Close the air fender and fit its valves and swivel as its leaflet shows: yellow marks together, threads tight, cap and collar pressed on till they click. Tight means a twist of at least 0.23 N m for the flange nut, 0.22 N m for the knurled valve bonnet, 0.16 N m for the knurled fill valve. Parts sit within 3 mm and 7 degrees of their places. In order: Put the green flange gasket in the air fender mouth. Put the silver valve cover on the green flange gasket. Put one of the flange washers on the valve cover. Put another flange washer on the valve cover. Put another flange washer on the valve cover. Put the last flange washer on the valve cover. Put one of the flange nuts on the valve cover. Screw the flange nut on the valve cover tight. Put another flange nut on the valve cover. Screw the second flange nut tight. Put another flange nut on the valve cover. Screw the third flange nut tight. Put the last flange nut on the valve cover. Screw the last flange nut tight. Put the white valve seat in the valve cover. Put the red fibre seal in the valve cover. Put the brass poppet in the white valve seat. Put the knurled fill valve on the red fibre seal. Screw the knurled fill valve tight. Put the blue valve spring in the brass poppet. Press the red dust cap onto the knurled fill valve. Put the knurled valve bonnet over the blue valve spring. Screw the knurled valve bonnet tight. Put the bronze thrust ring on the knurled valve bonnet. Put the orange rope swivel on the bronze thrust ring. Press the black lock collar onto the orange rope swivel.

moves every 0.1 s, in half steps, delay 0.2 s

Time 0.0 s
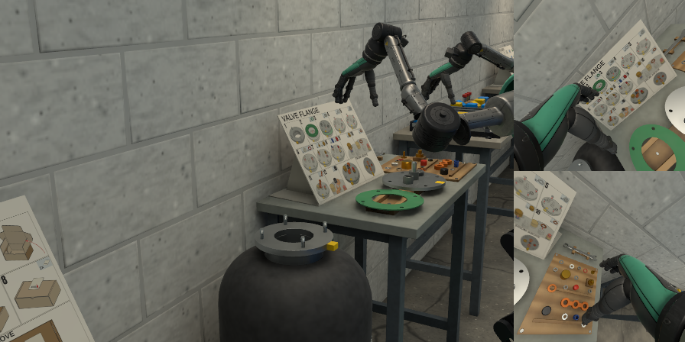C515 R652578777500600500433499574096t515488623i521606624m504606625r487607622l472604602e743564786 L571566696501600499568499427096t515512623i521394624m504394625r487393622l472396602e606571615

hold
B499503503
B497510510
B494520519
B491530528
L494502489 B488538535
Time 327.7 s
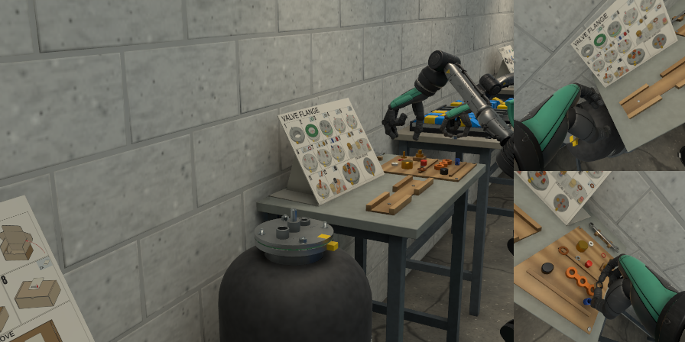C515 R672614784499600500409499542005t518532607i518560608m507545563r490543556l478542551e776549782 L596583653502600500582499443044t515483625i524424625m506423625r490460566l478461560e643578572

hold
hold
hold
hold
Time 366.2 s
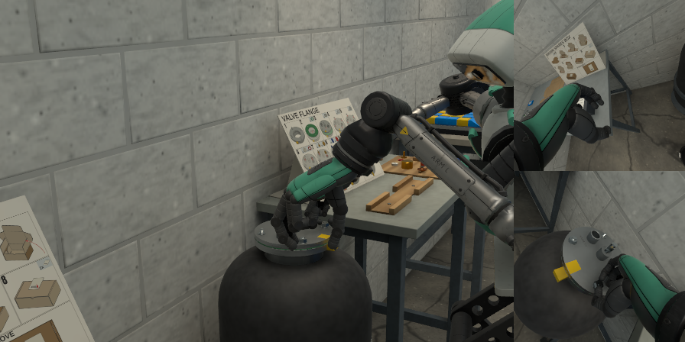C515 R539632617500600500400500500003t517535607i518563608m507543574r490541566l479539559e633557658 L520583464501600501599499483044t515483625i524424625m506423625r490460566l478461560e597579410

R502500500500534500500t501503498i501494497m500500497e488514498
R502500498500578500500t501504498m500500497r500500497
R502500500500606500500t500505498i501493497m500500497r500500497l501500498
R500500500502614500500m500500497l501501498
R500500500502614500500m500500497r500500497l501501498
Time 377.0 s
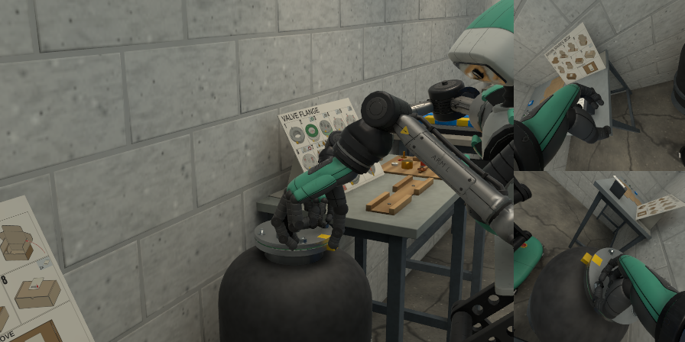C515 R539633617501600499450500413005t517534606i518562608m507545562r490543556l478541551e626561657 L520583464501600501599499483044t515483625i524424625m506423625r490460566l478461560e597579410

R500498498500484502500t500502499i500498499
R500498498500466500500t500499500i500501500
R500498500502448500500
R500496500502424500500t500498500i500503500
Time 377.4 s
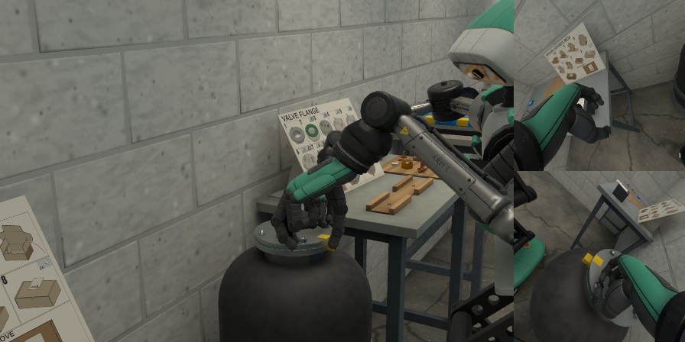C515 R539633617500600499457499410005t518534606i518562608m507545562r490543556l478541551e625561657 L520583464501600501599499483044t515483625i524424625m506423625r490460566l478461560e597579410

R500494500500402500500t500497501i500503500
R498494500498392500500t500495501i500504500m500499504r500499502l500499502
R498494500500390500500t500496500m500499506r500500504l500498505e410498451
R500496500500390500500r500499504l500499504
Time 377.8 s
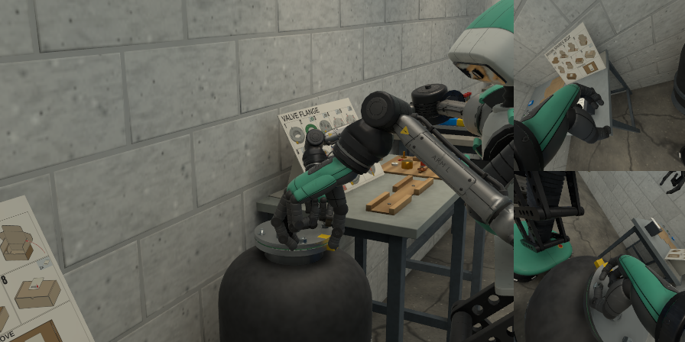C515 R539632617500600500513500401009t518531606i518565608m507545562r490543556l478541551e613563654 L520583464501600501599499483044t515483625i524424625m506423625r490460566l478461560e597578410

R500498500500390500500m499500506r500498506
R500500500502390500500m499500506r500498505l501499503
R500500500502388500500m500499505r500499504
R502498500502388500500l501499503
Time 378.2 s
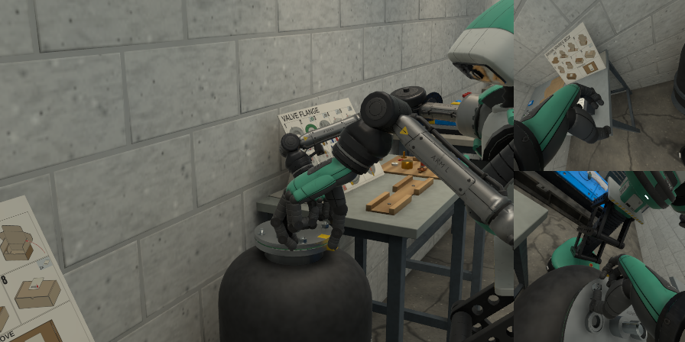C515 R539632617500600499579499439013t518528606i518567608m506544570r490541562l478540555e596563644 L520583464501600501599499483044t515483625i524424625m506423625r490460566l478461560e597579410

R500498500502390500500r500500502e470464467
R500498500502390500500
R500500502502390500500l500500501e493458486
R502502502502390500500
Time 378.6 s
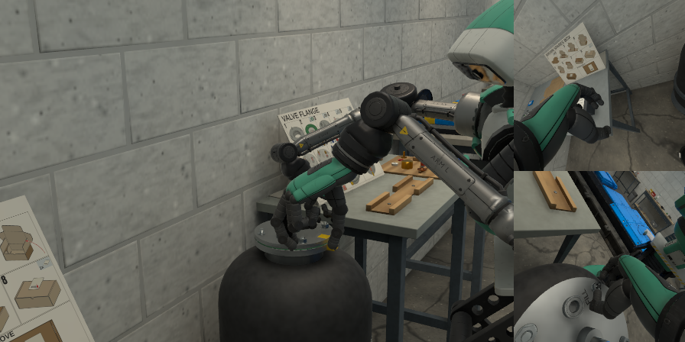C515 R539632617500600500599500513012t518528606i518567608m506543574r490540566l479539559e588560637 L520583464501600501599499483044t515483625i524424625m506423625r490460566l478461560e597579410

R502500502502390500500
R502500502500390500500
R500502500500392500500
R500504500500392500500
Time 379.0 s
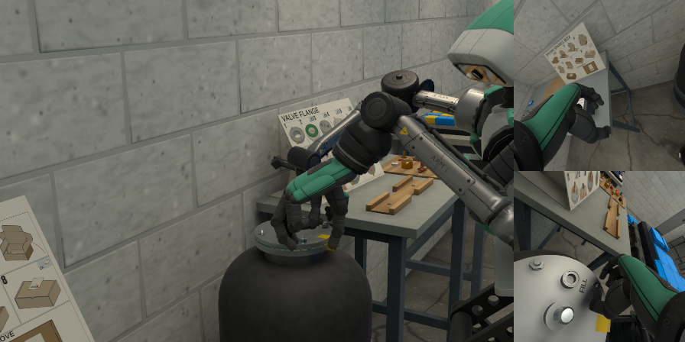C515 R539632617500600501560500580012t518528606i518567608m507543574r490540566l478539559e589553636 L520583464501600501599499483044t515483625i524424625m506423625r490460566l478461560e597579410

R500508500500392500500
R502508502500390500500
R502508500500398502500e575512552
R502504500500434502500e554520537
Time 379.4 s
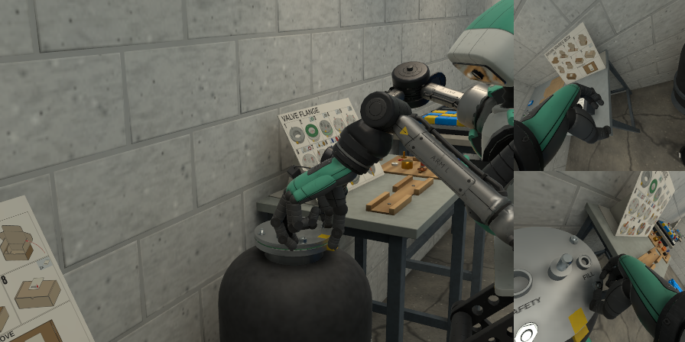C515 R539633617500600500486500599012t518528606i518567608m507543574r490540566l478539559e597548642 L520583464501600501599499483044t515483625i524424625m506423625r490460566l478461560e597579410

hold
R498500500
hold
hold
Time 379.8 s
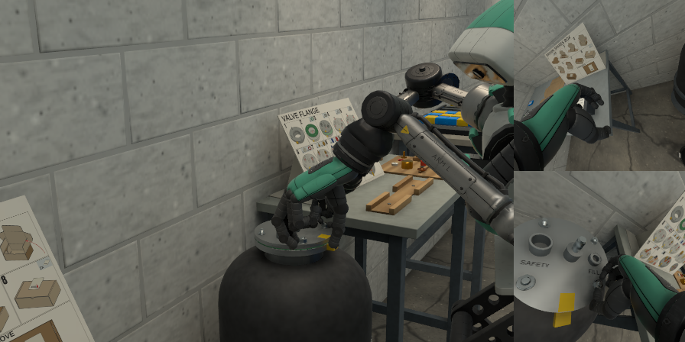C515 R540634617499600501449499586012t518528606i518567608m507543574r490540566l478539559e607549649 L520583464501600501599499483044t515483625i524424625m506423625r490460566l478461560e597578410

hold
Rt500505500i500495500
hold
Ri500495500
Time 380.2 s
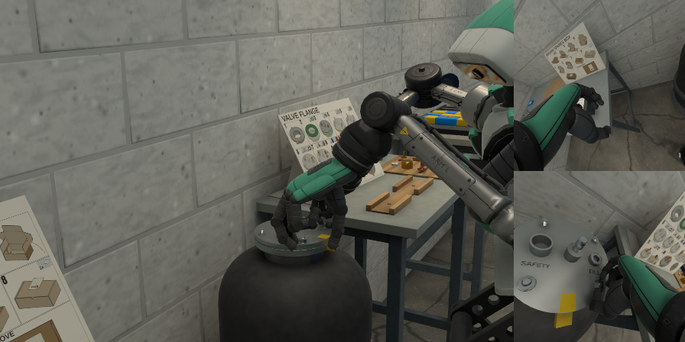C515 R539634617499600500450499586012t518528606i518567608m507543574r490540566l478539559e607550649 L520583464501600501599499483044t515483625i524424625m506423625r490460566l478461560e597578410

Ri501495500
Rt500496500i500497500
Rt501506496i502491495m500500499r500500498l501501499
Rt502516491i503484489m500500497r500500497l501501498
Rt503524486i505478483l501500497
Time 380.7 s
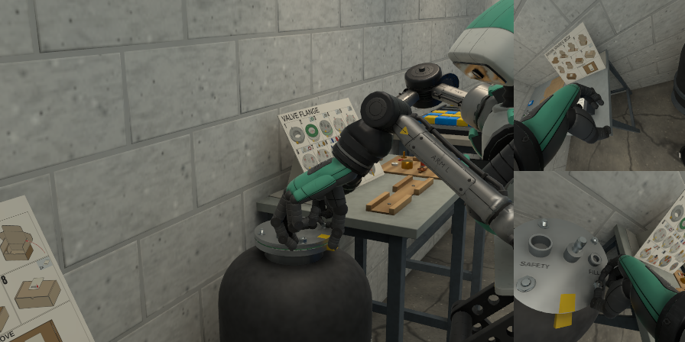C515 R539634617499600500450499587006t518531606i518561608m507543574r490540566l478539559e607550649 L520583464501600501599499483044t515483625i524424625m506423625r490460566l478461560e597578410

R500500498500512500500t502522488m500500497r500500497l501500497
R498500498500532500500t502524486i504475482m500500497r500500497
R500500498500550500500m500500497r500500497l500500498
R500502500500556500500m500500497r500500497l500500498
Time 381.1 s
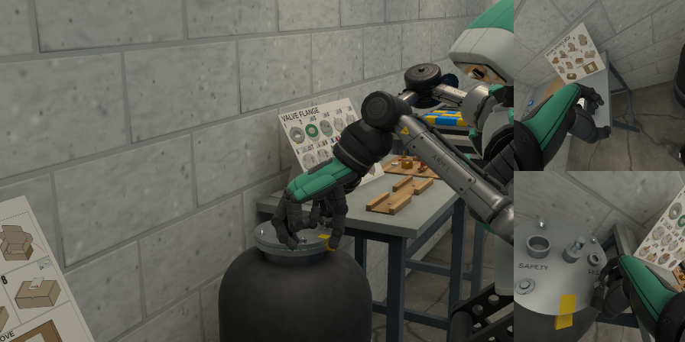C515 R539634617499600500455499589004t518533605i519561608m507543570r490540563l479539556e607550649 L520583464501600501599499483044t515483625i524424625m506423625r490460566l478461560e597578410

R500502500500556498500m500500497l500500498
R500502500500556498500m500500497r500501497l500501498
R500502500500544500500
R500502500500524500500t504524484m500501498r500501498l500501498
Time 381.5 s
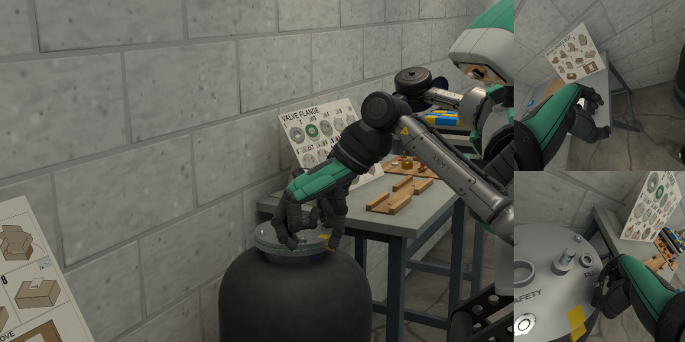C515 R539634617499600500492500600004t517533606i518561609m507543566r490540559l479539554e599552645 L520583464501600501599499483044t515483625i524424625m506423625r490460566l478461560e597578410

hold
Ri506475480m500501498r500501498l500501499
hold
R500502502500504500500
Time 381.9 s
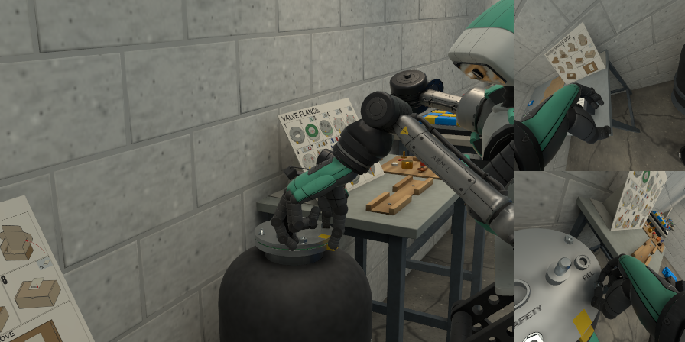C515 R539634617499600500508500600004t517534606i518561609m507544564r490541557l478541552e596553643 L520583464501600501599499483044t515483625i524424625m506423625r490460566l478461560e597578410

R500502502500512500500
R500502502500518498500
R500502502500520498500
R502502502500520500500
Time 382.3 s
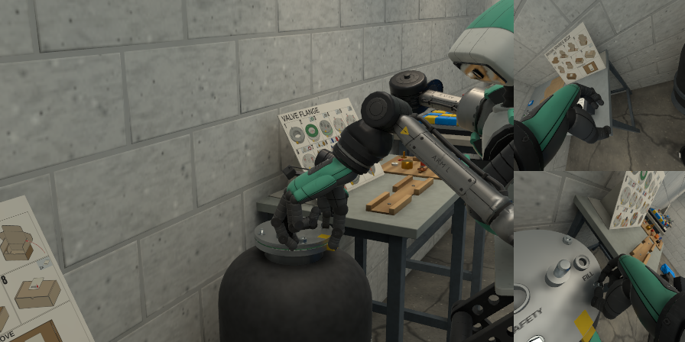C515 R539634617499600500513500599004t517533606i518561609m507545563r490542556l478541551e595553642 L520583464501600501599499483044t515483625i524424625m506423625r490460566l478461560e597578410

R502502502500520500500
R502502502500520500500
R502502500500520500500
R502502502500520500500
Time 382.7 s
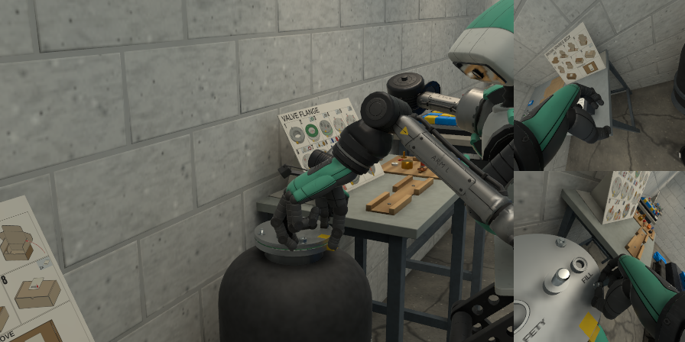C515 R539634617499600500526500596004t517533606i518561609m507545563r490542556l478541551e594555641 L520583464501600501599499483044t515483625i524424625m506423625r490460566l478461560e597578410

R502502502500520498500
R502502502500520498500
R502502502500520500500
R502502502500520500500
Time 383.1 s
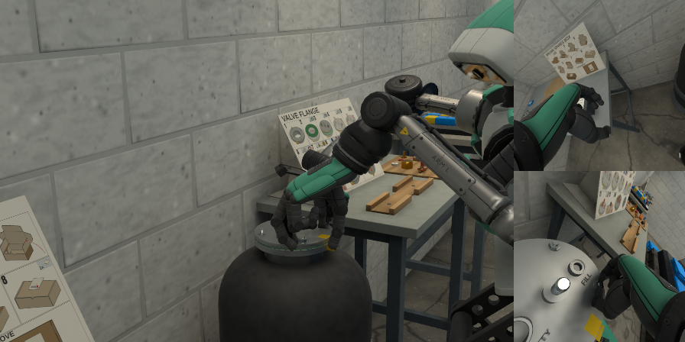C515 R539634617500600501539499592004t517533606i518561609m507545563r490542556l478541551e592556640 L520583464501600501599499483044t515483625i524424625m506423625r490460566l478461560e597578410

R502502502500522500500
R502502502500522500500
R502502502500520500500
R502502502500520498500e493496493
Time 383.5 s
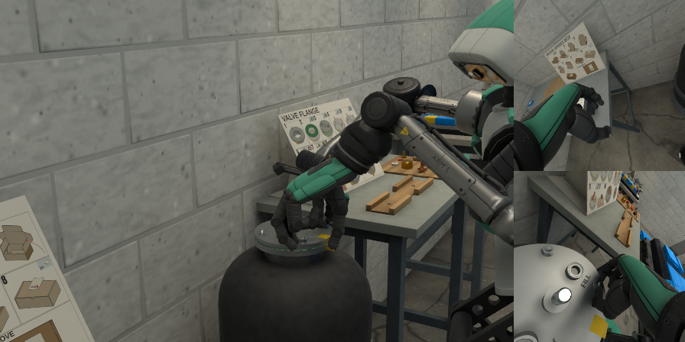C515 R539634617499600501552500586004t517533606i518561609m507545563r490542556l478541551e591557639 L520583464501600501599499483044t515483625i524424625m506423625r490460566l478461560e597578410

R502502502500522498500
R502502502500522500500e493494493
R502502502500522500500
R504502503500522500500e493494493
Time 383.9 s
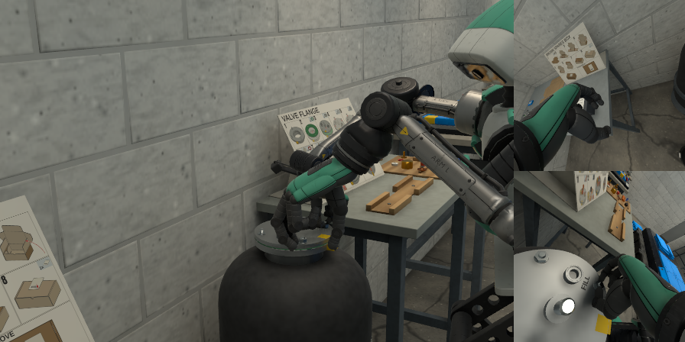C515 R539634617500600501563499578004t516533606i518561609m507545563r490542556l478541551e589557637 L520583464501600501599499483044t515483625i524424625m506423625r490460566l478461560e597578410

R504502501500522500500
R504502501500518500500
hold
hold
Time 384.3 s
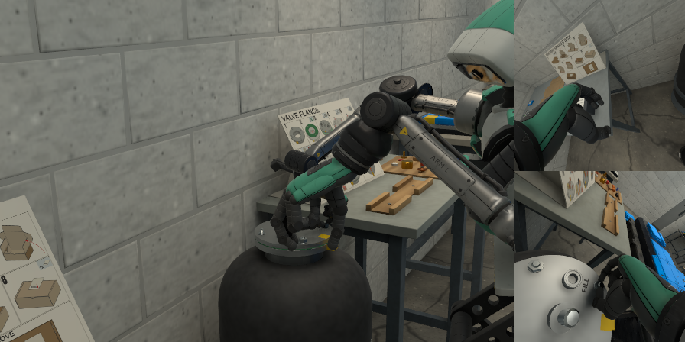C515 R539634617499600501573500568005t515533606i518561609m507545563r490542556l478541551e588556636 L520583464501600501599499483044t515483625i524424625m506423625r490460566l478461560e597579410

R504502501498508498500
R504502501498514498500
R504502501500516500500
R504502501500516500500
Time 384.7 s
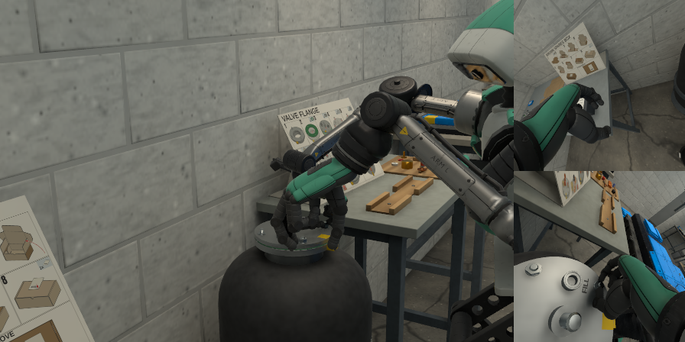C515 R539634617500600501576500565005t515533606i518561609m507545563r490542556l478541551e588556636 L520583464501600501599499483044t515483625i524424625m506423625r490460566l478461560e597579410

hold
hold
R504502501500508498500
R504502501500514498500
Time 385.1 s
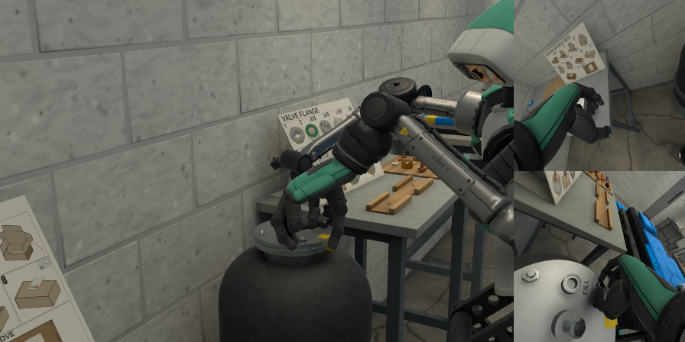C515 R539634617500600501581500559005t514533606i518561609m507545563r490542556l478541551e588557636 L520583464501600501599499483044t515483625i524424625m506423625r490460566l478461560e597579410

R504502501500518500500t508524484r499501500
R504502501500516500500
R504502501500512500500
hold
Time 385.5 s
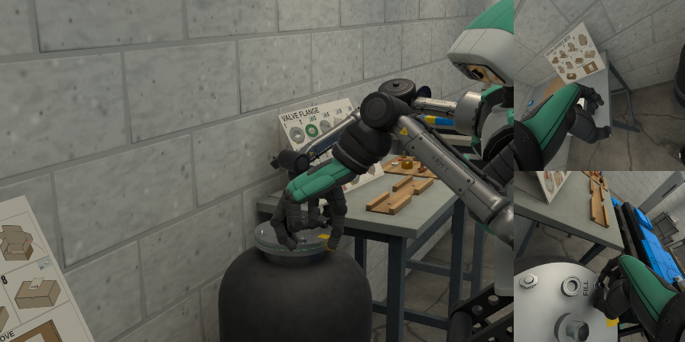C515 R539634617500600501585500552005t514533606i518561609m507545563r490542556l478541551e587558635 L520583464501600501599499483044t515483625i524424625m506423625r490460566l478461560e597579410

hold
R504502501498508498500
R504502501498514498500
R504502501500516500500t510525483i506475480
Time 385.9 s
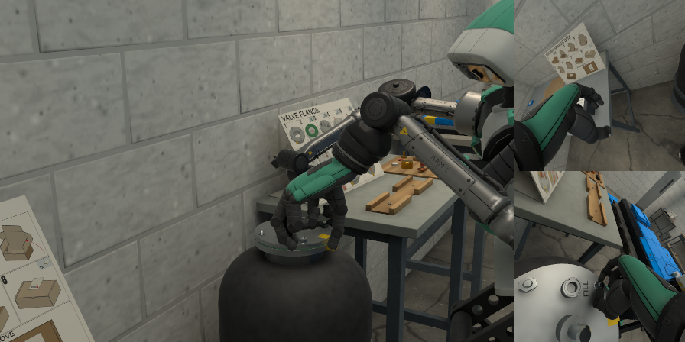C515 R539634617500600501587500550005t514533606i518561609m507545563r490543556l478541551e587558635 L520583464501600501599499483044t515483625i524424625m506423625r490460566l478461560e597579410

R504502501500516500500
hold
hold
R504502501500504500500
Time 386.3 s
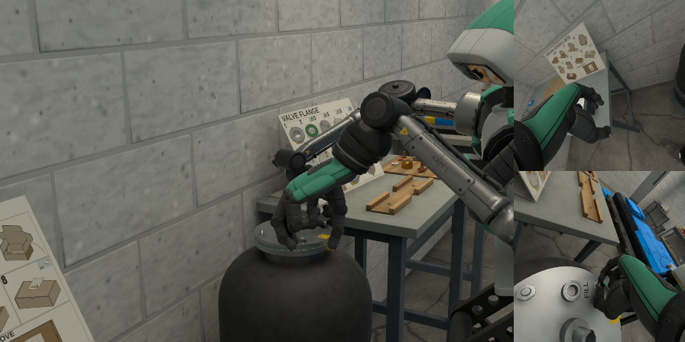C515 R539634617500600501591500542005t513533606i518561609m507545563r490543556l478541551e587559635 L520583464501600501599499483044t515483625i524424625m506423625r490460566l478461560e597579410

hold
R504502501500508500500
R504502501500514498500
R504502501500518498500
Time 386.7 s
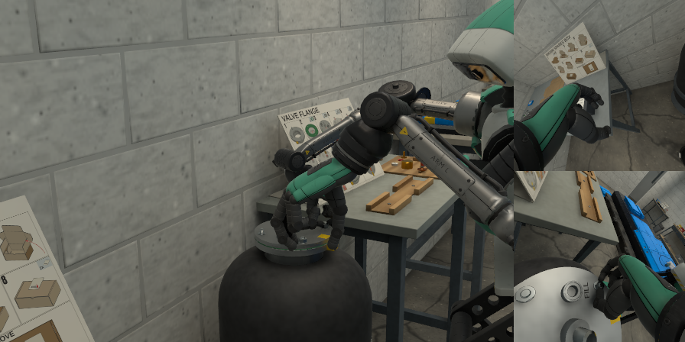C515 R539634617500600501591500541005t514533606i518561609m507545563r490543556l478541551e587559635 L520583464501600501599499483044t515483625i524424625m506423625r490460566l478461560e597579410

R504502499500518500500
hold
hold
hold
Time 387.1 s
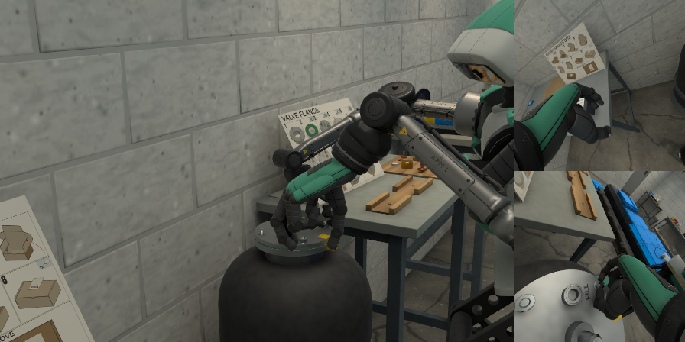C515 R539634617500600501595500532005t513533607i519561609m507545563r490543556l478541551e587559635 L520583464501600501599499483044t515483625i524424625m506423625r490460566l478461560e597579410

R504502499498510498500t512525483
R504502499498516498500
R504502499500518500500
R504502499500516500500
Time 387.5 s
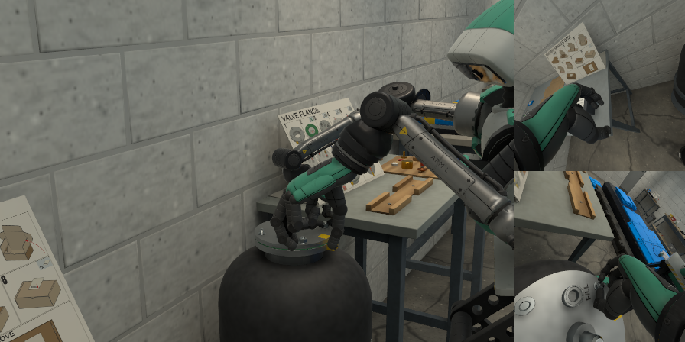C515 R539634617500600501596499529005t513533607i519561609m507545563r490543556l478541551e587560635 L520583464501600501599499483044t515483625i524424625m506423625r490460566l478461560e597579410

Rt513526482i506475481
hold
R504502499500504500500
hold
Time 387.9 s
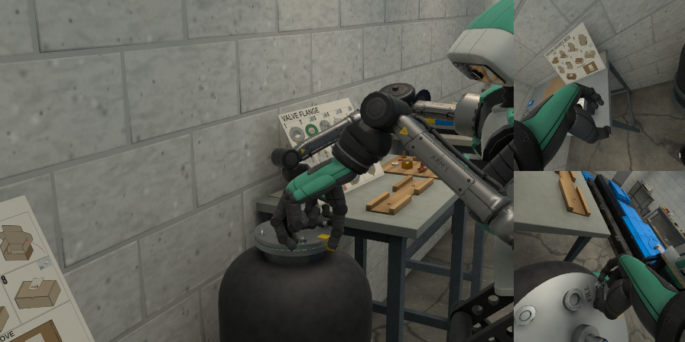C515 R539634617500600501598499522005t515532607i518561609m507545563r490543556l478541551e587560635 L520583464501600501599499483044t515483625i524424625m506423625r490460566l478461560e597579410

hold
Rt507521487i504481487
Rt502508496i501493496
Rt500499500i500501500
hold
Rt500498500i500503500
Rt499497500i499503500
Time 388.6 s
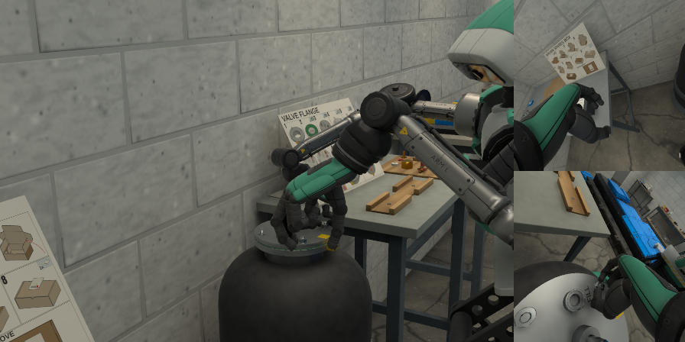C515 R539634617500600501598500521006t518531607i518561609m507545563r490543556l478541551e587560636 L520583464501600501599499483044t515483625i524424625m506423625r490460566l478461560e597579410

Rt499494501i499507500m500500502r500499501l500499501
Rt499494499i499505499m500499506r500499504l500499504
Rl500499503
Rt500501499m500500506r500499507l501499506
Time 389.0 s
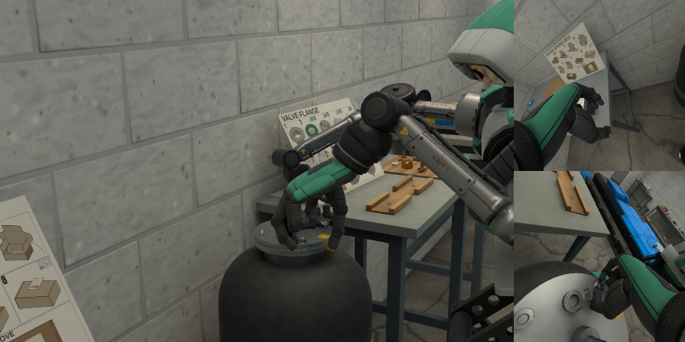C515 R539634617500600501598499520012t517528608i517565609m507544563r490542556l478541552e587560636 L520583464501600501599499483044t515483625i524424625m506423625r490460566l478461560e597579410

Rm500500506l501499504
Rr500499505l501499504
Rr500500502
R500498500
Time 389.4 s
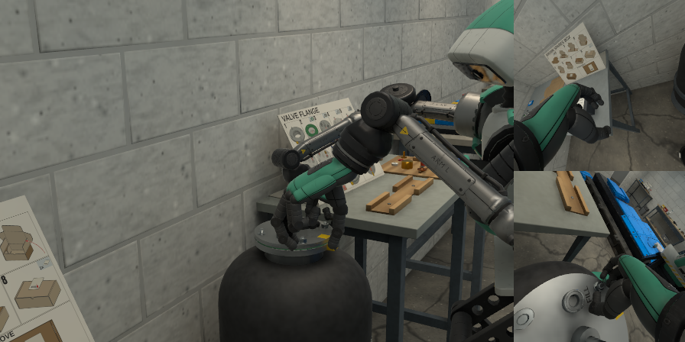C515 R539634617500600501598499520016t517525607i517568608m507544571r490541563l478539558e587560636 L520583464501600501599499483044t515483625i524424625m506423625r490460566l478461560e597579410

R500496500i500499500r500500501
R500484498m500500501
R500468498e500472498
R500444500e503452496
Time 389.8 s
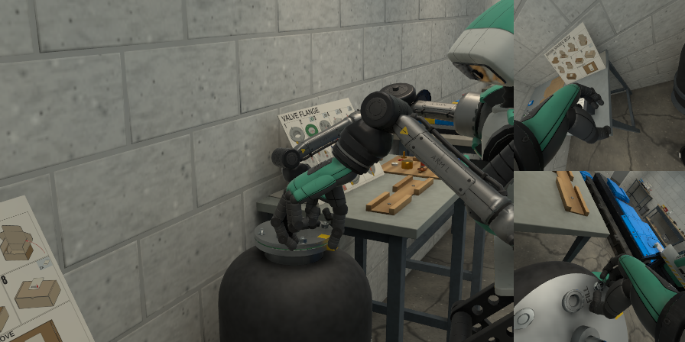C515 R539634617500600501598500520014t517526607i517568608m507543574r490540566l479539559e587560636 L520583464501600501599499483044t515483625i524424625m506423625r490460566l478461560e597579410

R500424500500498500500e505442495
R500414500500486500500e507438493
R498420500500470500500e508444491
R496452497500444498500e505448485
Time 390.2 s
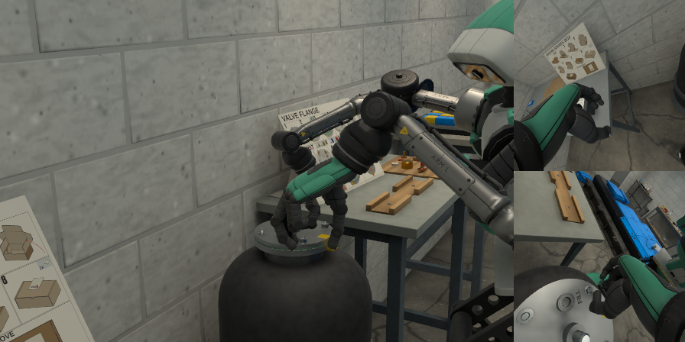C515 R539621617500600501598500522014t517526607i517567608m507543574r490540566l479539559e588552635 L520583464501600501599499483044t515483625i524424625m506423625r490460566l478461560e597579410

R494480499500422498500e505452485
R494500499500414498500
R495500497500420500500
R496500499500434500500
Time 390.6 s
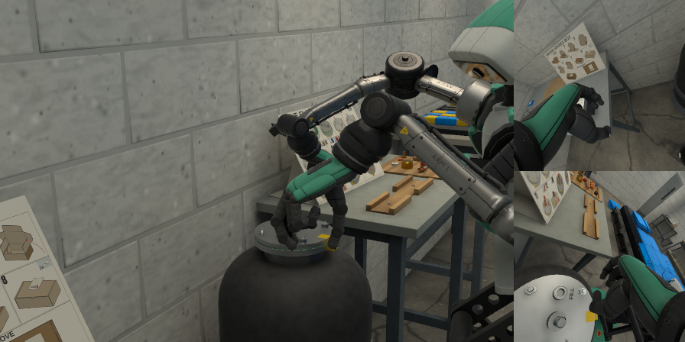C515 R539613617500600501579499561014t517526607i517567608m507543574r490540566l479539559e590541633 L520583464501600501599499483044t515483625i524424625m506423625r490460566l478461560e597578410

R496498499500452500500
R498498500500474500500
hold
hold
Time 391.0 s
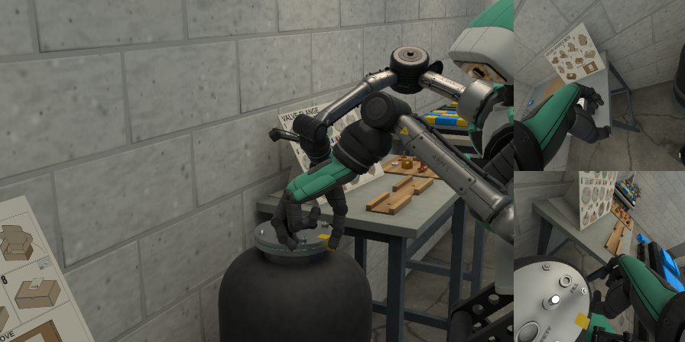C515 R537612616500600501546499589014t517526607i517567608m507543574r490540566l479539559e593538634 L520583464501600501599499483044t515483625i524424625m506423625r490460566l478461560e597578410

hold
B500499500
B500495498
B499489496
B499483494
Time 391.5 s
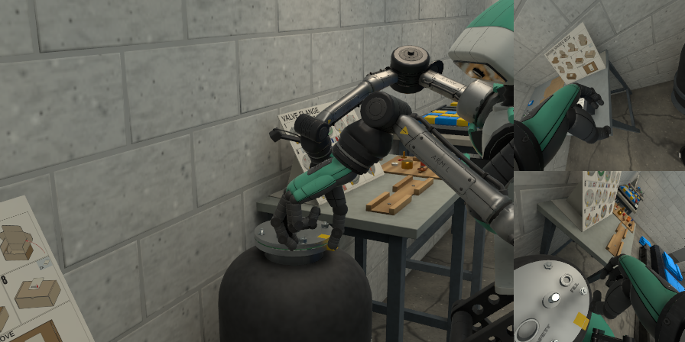C515 R538612616500600501545499589014t517526607i517567608m507543574r490540566l479539559e593537635 L520583464501600501599499483044t515483625i524424625m506423625r490460566l478461560e597578410

B499478492
B499472489
B498466487
B498461485
